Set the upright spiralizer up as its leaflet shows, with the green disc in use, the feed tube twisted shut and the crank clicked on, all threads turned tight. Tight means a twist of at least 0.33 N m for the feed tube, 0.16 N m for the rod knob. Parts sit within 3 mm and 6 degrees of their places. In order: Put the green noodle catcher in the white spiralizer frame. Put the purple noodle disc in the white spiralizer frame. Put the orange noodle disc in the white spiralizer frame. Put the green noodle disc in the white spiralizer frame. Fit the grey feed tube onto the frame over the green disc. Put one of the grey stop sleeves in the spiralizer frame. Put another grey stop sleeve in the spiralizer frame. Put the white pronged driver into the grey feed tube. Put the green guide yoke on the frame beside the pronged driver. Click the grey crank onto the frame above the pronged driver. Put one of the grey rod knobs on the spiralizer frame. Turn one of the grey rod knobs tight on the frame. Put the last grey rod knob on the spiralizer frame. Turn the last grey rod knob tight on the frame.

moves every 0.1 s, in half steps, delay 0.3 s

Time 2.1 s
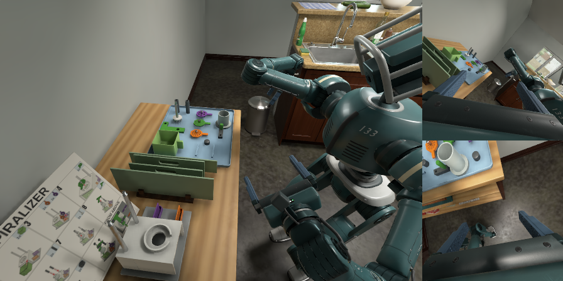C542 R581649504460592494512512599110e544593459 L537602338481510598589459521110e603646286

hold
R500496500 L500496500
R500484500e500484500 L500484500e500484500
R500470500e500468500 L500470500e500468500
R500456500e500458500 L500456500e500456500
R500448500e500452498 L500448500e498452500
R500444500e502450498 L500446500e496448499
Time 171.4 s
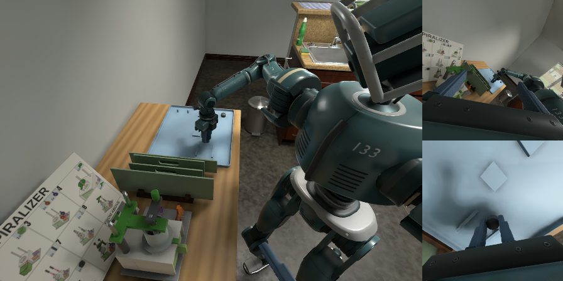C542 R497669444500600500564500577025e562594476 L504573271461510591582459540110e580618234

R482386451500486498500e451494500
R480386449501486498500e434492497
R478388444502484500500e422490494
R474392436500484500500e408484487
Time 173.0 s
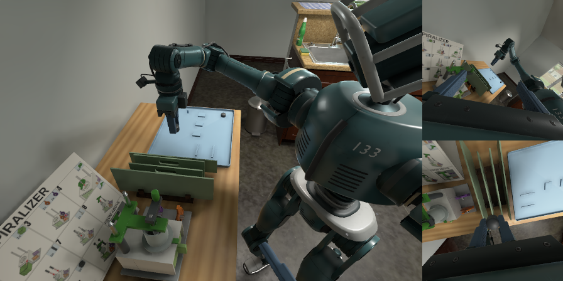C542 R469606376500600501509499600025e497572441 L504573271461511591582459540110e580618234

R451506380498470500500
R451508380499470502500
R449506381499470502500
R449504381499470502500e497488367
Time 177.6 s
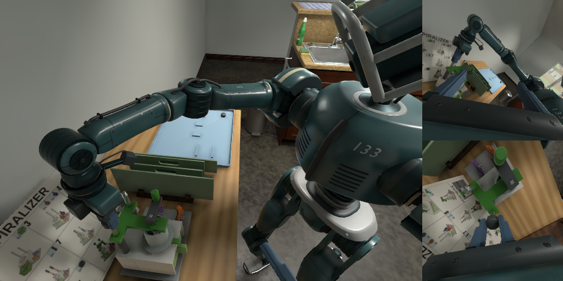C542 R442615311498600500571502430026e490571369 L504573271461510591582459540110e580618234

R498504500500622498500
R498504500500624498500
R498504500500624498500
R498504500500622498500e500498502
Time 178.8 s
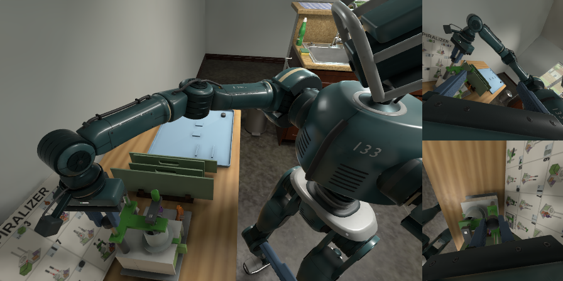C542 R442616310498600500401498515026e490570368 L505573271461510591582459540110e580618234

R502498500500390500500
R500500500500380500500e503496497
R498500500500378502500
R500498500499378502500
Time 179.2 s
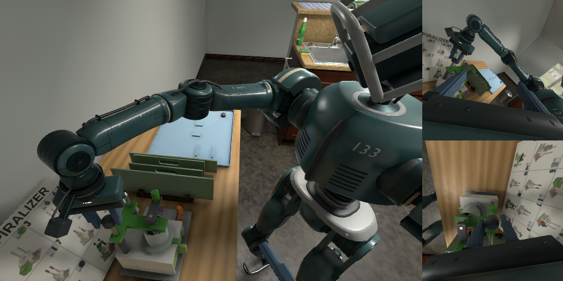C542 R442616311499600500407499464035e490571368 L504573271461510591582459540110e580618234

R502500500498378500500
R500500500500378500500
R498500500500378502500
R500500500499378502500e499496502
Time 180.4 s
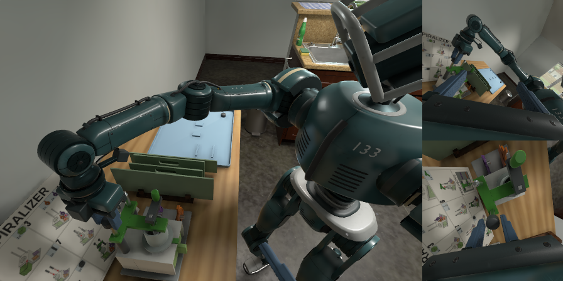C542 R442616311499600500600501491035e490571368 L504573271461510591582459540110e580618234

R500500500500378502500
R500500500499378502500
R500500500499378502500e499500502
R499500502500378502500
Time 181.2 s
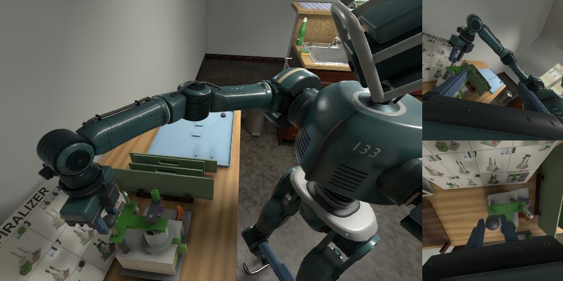C542 R442616311499600500479500598035e490572368 L504573271461510591582459540110e580618234

R500500500500540500500
R499500502500586500500
R499500502500612498500
R498500500501620498500
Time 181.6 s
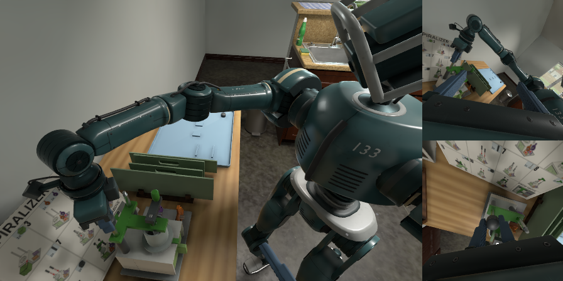C542 R442616311500600500472500596026e490572368 L504573271461510591582459540110e580618234

R500500500501622498490
R498500500501622498500e500496502
R498500500501622498500
R498500500501624498500
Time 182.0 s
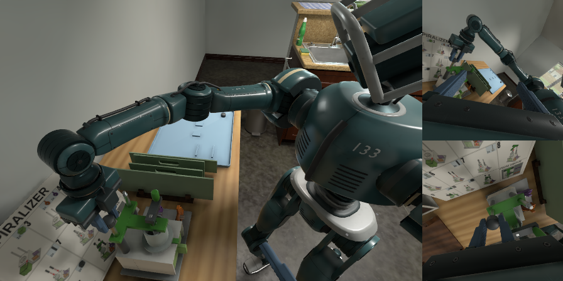C542 R442616311499600499553501585026e490572368 L504573271461511591582459540110e580618234

R498500500501624498500e504498499
R498500500501622498500
R498500500501622498500
R498500500500622498500e502496500
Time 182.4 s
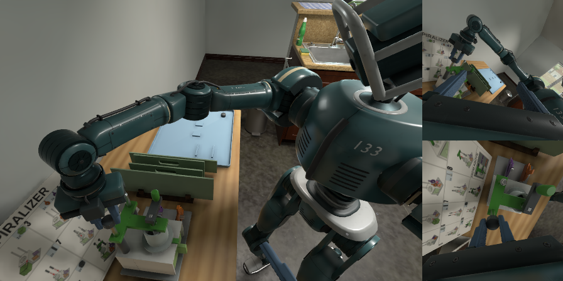C542 R442616311499600500599501511026e490572369 L504573271461510591582459540110e581618234

R498500500500622498500
R498500500500624498500
R498500500500624498500
R498500500500622498500e501496498
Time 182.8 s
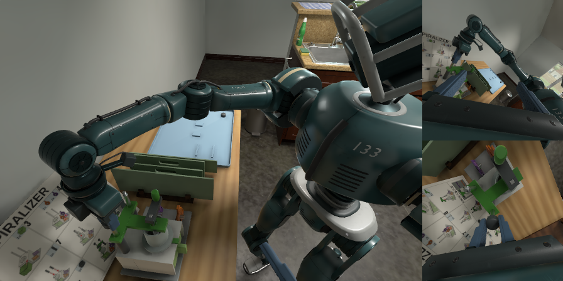C542 R442616311498600501571502430026e490571368 L504573271461511591582459540110e580618234

R498500500500622498500
R498500500500622498500
R496500501500622498500
R498500500500622498500e502494501
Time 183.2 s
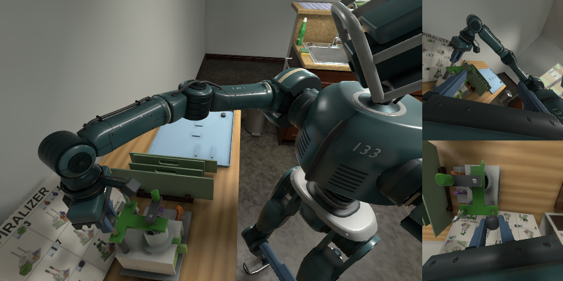C542 R442616311499600501489501401026e490571368 L504573271461510591582459540110e580618234

R499500502500624498500
R499500502500624498500
R499500502500618498500
R499500502501600498500
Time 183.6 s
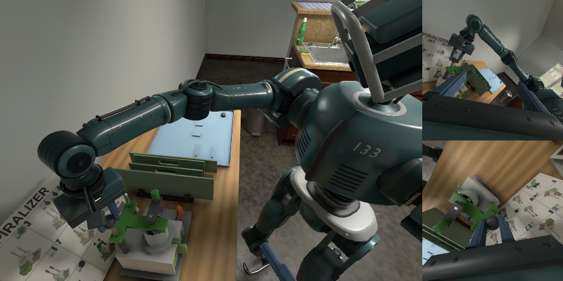C542 R442616311499600500416499446026e490571368 L504573271461510591582459540110e580618234

R499500502501576498500
R499500502500542498500e500496500
hold
R499500502500502498500
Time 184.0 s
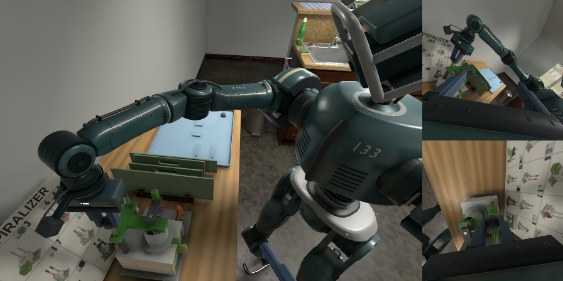C542 R442616311499600500402499520026e490571368 L504573271461510591582459540110e580618234

hold
R499500502500496498510
R499500502500472498508
R499500502500444498500
R502502500500412500500
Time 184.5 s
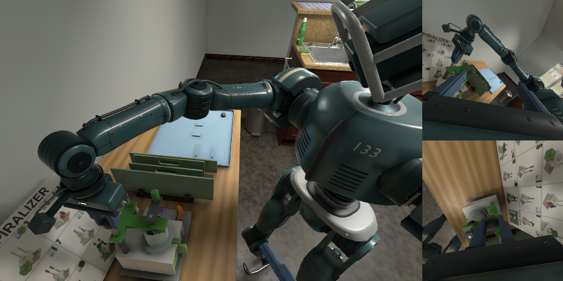C542 R442616311499600500403499523026e490570368 L504573271461510591582459540110e580618234

R502500500500390502500e500498500
R500500500500380502500
R500498500500378500500
R500502500500378500500
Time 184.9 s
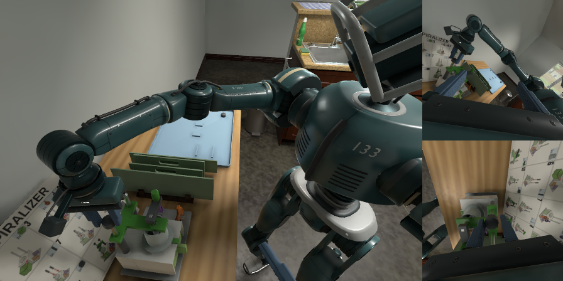C542 R442617311499600500403500475034e490571368 L504573271461510591582459540110e580618234

R500500500500378502500e499500502
R500500500500378502500
R500498500500378500500
R500500500500378500500e500500502
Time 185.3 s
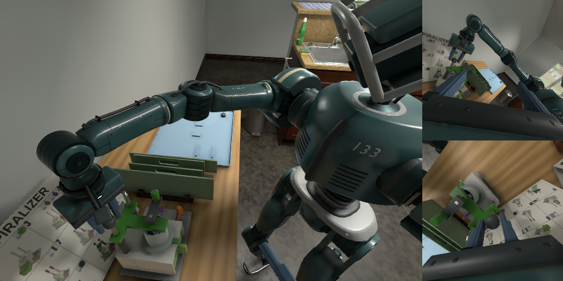C542 R442617311499600501459500409034e490571368 L504573271461510591582459540110e580618234

R500500500498378500500
R500500500499378502500
R500500500500378502500e500498502
R500500500500378502500
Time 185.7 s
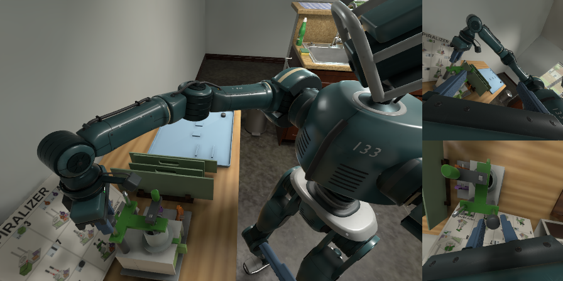C542 R442616311499600501546501411034e490571368 L504573271461510591582459540110e580618234

R500500500500378502500
R498500500500378502500
R500500500500378502500e500496500
R500500500500378502500
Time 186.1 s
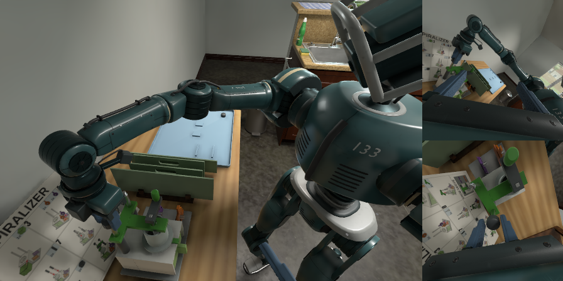C542 R442616311498600500598502480034e490572369 L504573271461510591582459540110e580618234

R500500500500378502500
R500500500500378500500
R500500500500378500500
R500500500500378502500e500496500
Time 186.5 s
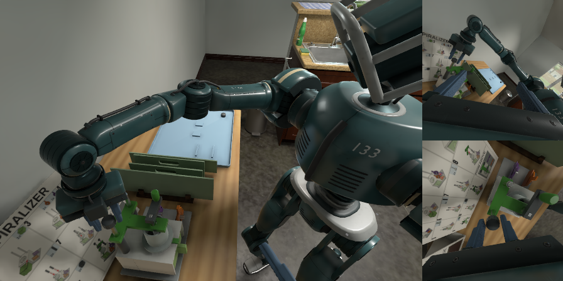C542 R442616311498600500577502564034e490572369 L504573271461511591582459540110e580618234

R500500500500382502500
R500500500499402502500
R500502498498430500486
R500500500500486500500
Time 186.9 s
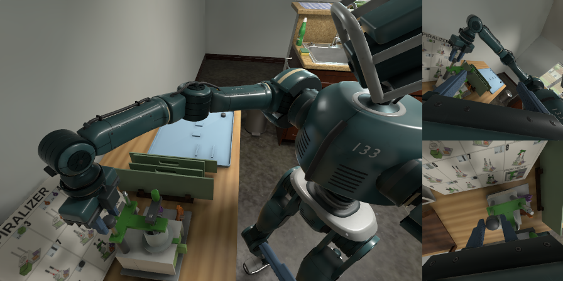C542 R442616311499600500498500600034e490572369 L504573271461510591582459540110e580618234

R500500500500540500500
R500500502500586498500e499492502
R500500502500610498500
R500500502501620498500
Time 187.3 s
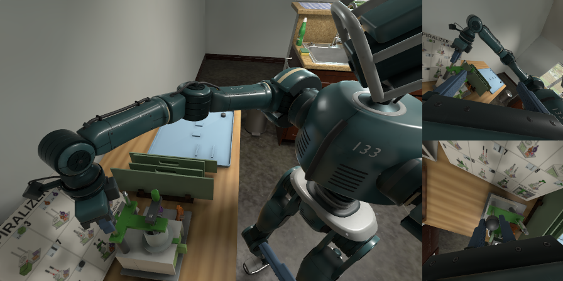C542 R442616311499600499472500596026e489573369 L504574271461510591582459540110e580618234

R500500500501622498490
R500500500500624498500
R500500500500624498500
R498500500500622498500e501494498
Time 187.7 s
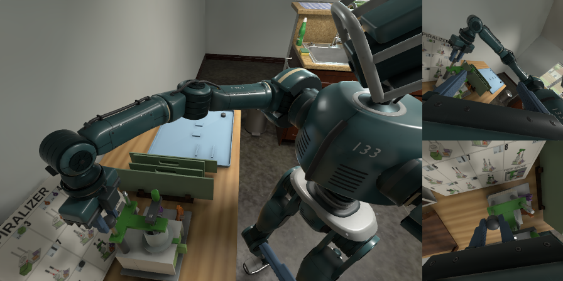C542 R442616311498600499543501590026e490572369 L504573271461510591582459540110e580618234

R498500500500622498500
R498500500500622498500
R498500500500622498500
R498500500500622498500e501498496
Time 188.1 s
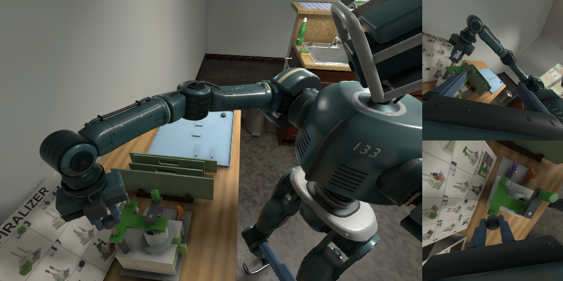C542 R442617311498600500598502522026e490572369 L505573271461511591582459540110e580618234

R498500500500622498500
R498500500500622498500
R496500501500624498500e505494495
R496500501498624499500
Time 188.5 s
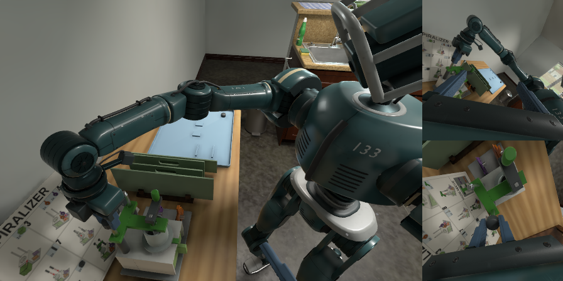C542 R442617311498600501578503438026e490572369 L504573271461510591582459540110e580618234

R496500501498622499500
R496500501500622498500
R496500501500622498500
R496500501500622498500e500496502
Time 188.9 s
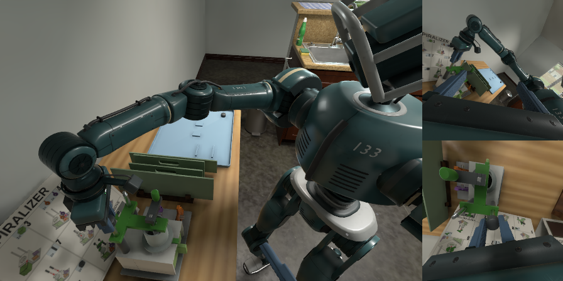C542 R443617311498600501500501400026e490571368 L505573271461510591582459540110e580618234

R497500503500624500500
R497500503500624500500
R497500503500618498500e502496501
R499500502500600498500
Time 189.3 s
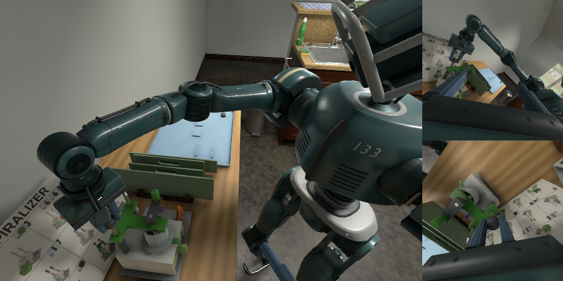C542 R442617311499600501422500437026e490571368 L504573271461510591582459540110e581617235

R499500502500572498510
R499500502500516500508
R500500502500458500500
R502500500502414500500
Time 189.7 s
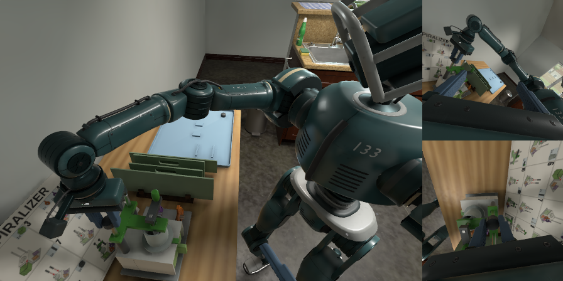C542 R442617311499600500401499511026e490570368 L504573271461510591582459540110e580618234

R500502500500390500500
R500502500500380500500e501500498
R500500502500378502500
R500498500500378502500
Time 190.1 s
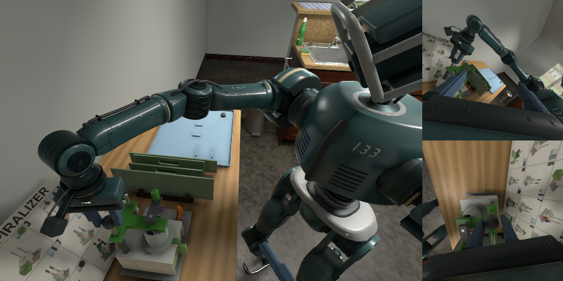C542 R442617311499600501403500475034e490571368 L504573271461510591582459540110e580618234

R500500500500378502500
R500500498500378500500e502498500
R500500500500378500500
R500498500499378502500
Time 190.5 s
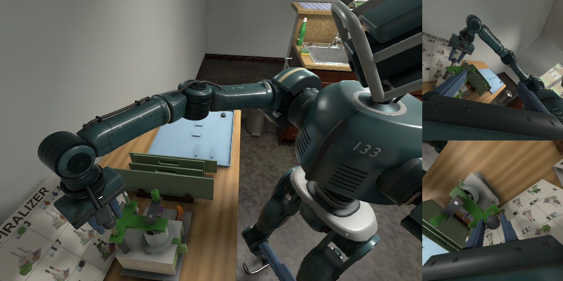C542 R442617311499600501469501405034e490572368 L504573271461510591582459540110e580618234

R500500500499378502500
R498500500500378502500e500500500
R498502500502378501500
R500500500500378502500
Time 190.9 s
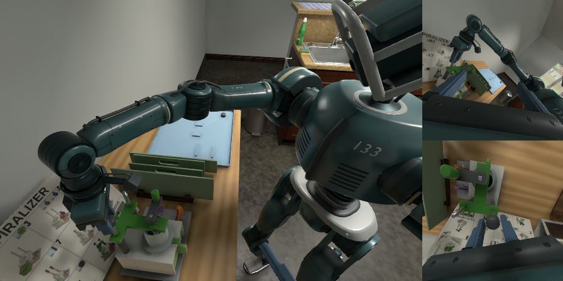C542 R442617311498600500546501411034e489572369 L504573271461510591582459540110e581618234

R502500500500378500500e500494502
R500500500500378500500
R500498498500378502500
R500500500500378502500
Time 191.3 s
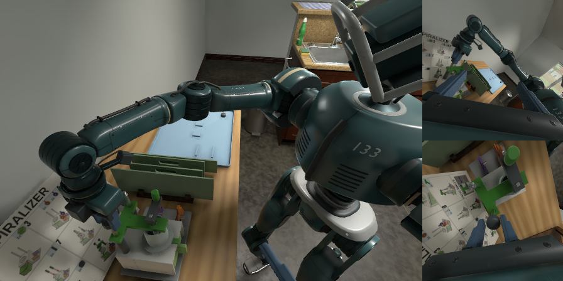C542 R442617311498600500598502480034e490572369 L504573271461511591582459540110e580618234

R500500502500378502500
R500500500498378500500
R500500500499378502500e498496500
R500500500500378502500
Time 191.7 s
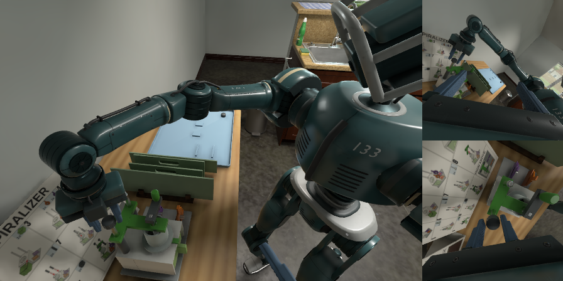C542 R442617311498600500577501564034e489572369 L504573271461510591582459540110e580618234

R500498500500382502500
R500500500500402500500
R500502500500426500500
R500500500500458500500
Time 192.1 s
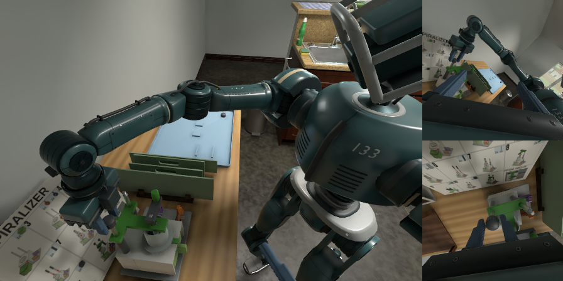C542 R442617311499600500498500600034e490572369 L504573271461511591582459540110e580618234

hold
R500500500
hold
R500500500500504500486
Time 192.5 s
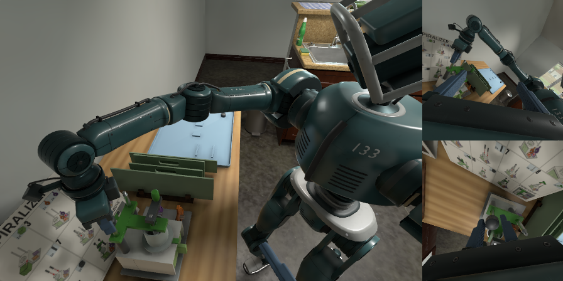C542 R442617311500600500454500589034e490573368 L504573271461510591582459540110e580618234

R500500500500526500500
R500500500500556500500e499492504
R498500500500588500500
R498500500501610498500
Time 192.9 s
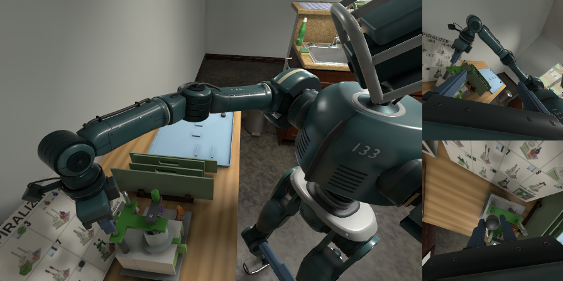C542 R442617311499600500461500592026e490573368 L504573271461510591582459540110e580618234

R499500502501620498500
R499500502501622498490
R499500502501622498500e501494498
R498500500501622498500
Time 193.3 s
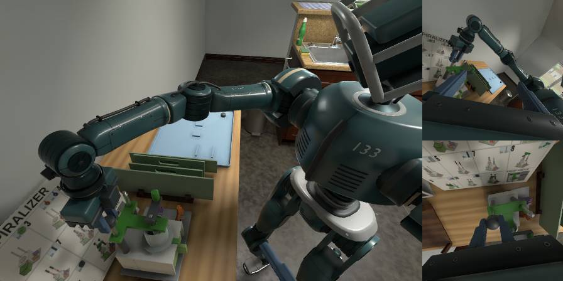C542 R442617311499600500533501594026e490572368 L504573271461510591582459540110e580618234

R498502500501622498500
R498500500501622498500
R498500500501624496500
R498500500501624496500e503496495
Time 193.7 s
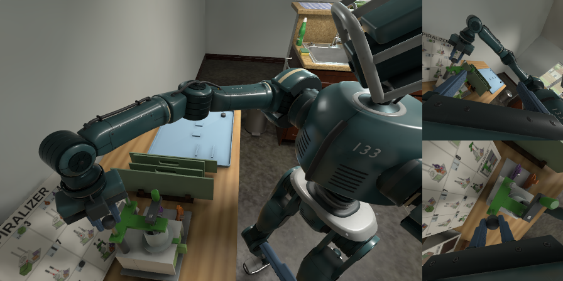C542 R442617311499600500594501533026e490572369 L505573271461511591582459540110e580618234

R498500500501622496500
R498500500501622496500
R498500500501622496500
R498500500499622496500e500496502
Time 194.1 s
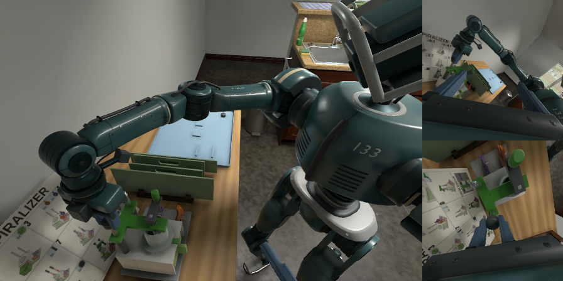C542 R442617311499600500585501447026e490572368 L505573271461510591582459540110e580618234

R498500500500622498500
R498500500500622498500
R498502500500624498500
R498502500500624498500e499494502
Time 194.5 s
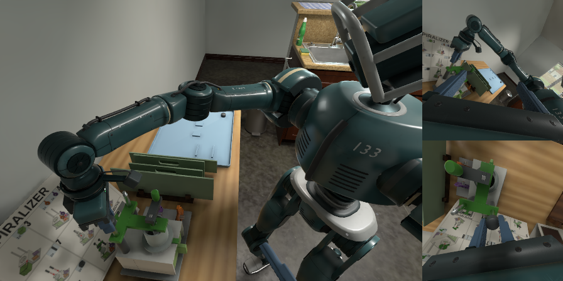C542 R442617311499600500512500401026e490571368 L504573271461510591582459540110e580618234

R498502500499622496500
R498502500499622496500
R499502502501622498500
R499502502501618498500
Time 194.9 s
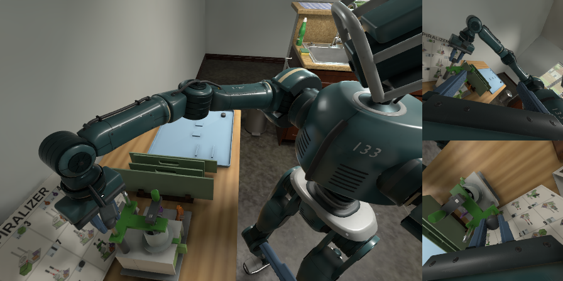C542 R442617311499600499430499429026e490571369 L504573271461510591582459540110e580618234

R499502502501600498500e500496498
R499502502501572498510
R499500502501516498508
R500500500500462498500
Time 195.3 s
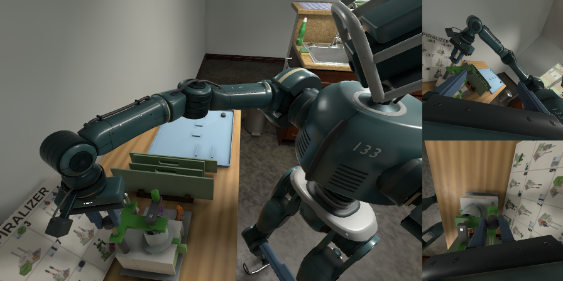C542 R442617311499600499400499504026e490571369 L504573271461510591582459540110e580618234

R501500498500418500500
R502500500500394502500
R502500500499384502500e500496500
R500500500499382502500
